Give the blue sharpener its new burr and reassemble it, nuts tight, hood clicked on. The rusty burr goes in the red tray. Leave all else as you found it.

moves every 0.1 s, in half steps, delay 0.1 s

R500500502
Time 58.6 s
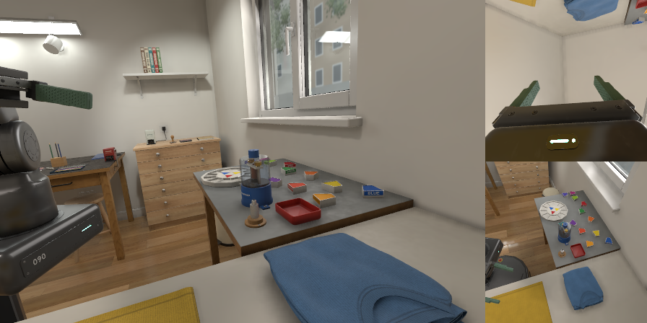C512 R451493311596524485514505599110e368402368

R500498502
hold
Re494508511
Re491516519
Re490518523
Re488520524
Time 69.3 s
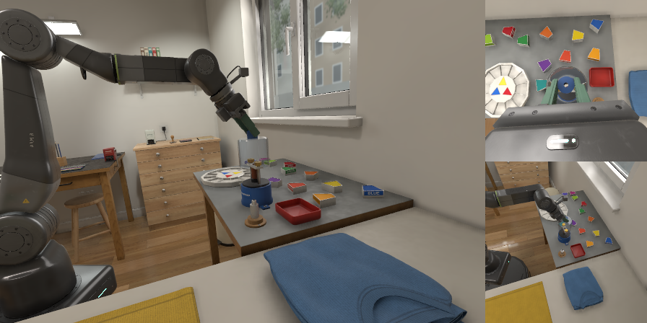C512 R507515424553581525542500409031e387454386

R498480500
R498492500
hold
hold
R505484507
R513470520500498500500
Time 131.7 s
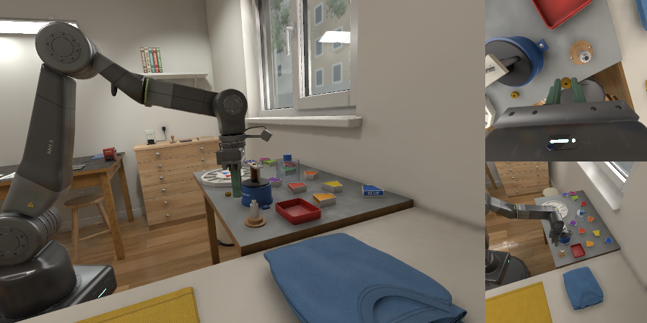C512 R493557398500600500475500403021e409461389

R498534498502536500500
R498518500500516498500
hold
R498496500500500500500
hold
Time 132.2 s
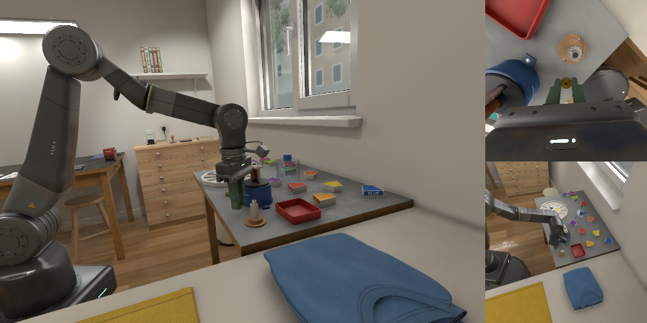C512 R492563398501600500453500412021e410462390

hold
R498510500
R498522500
R498522500
R498516500
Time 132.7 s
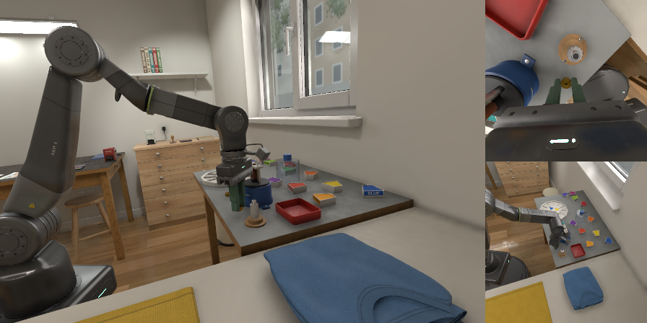C512 R493566398500600500453500412021e412463390

R498514500
R498512498500502500520
R498506498
hold
R498500500
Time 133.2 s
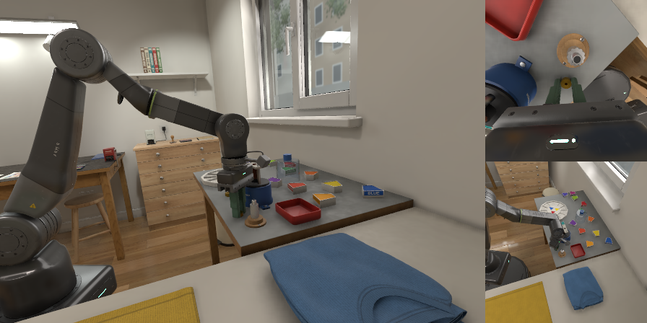C512 R493569398500600500453500412025e413464390

hold
hold
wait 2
R498478500
R498454500501496496500
R500426502504484488500
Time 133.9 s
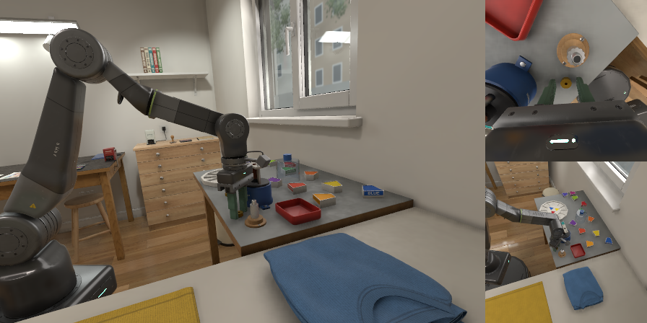C512 R493566398500600500453500412041e411462390

R505406505506470479500
R511390508505458470500
R512386514504452464500
R516386525502450460500
R522394538501452460540
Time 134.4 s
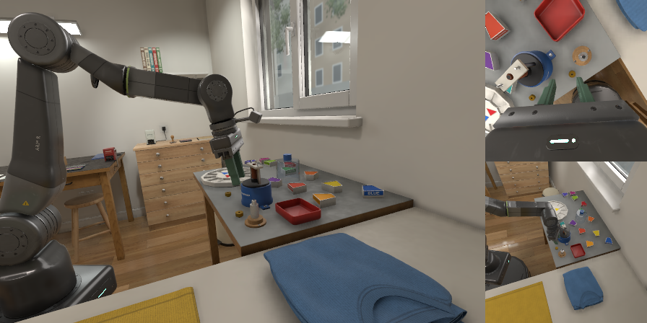C512 R495539401524597508487512401041e391455384

R529422555496456461540
R535456569494460463540
R539500573494464465540
R537532571493470468530
R526540553495482479500
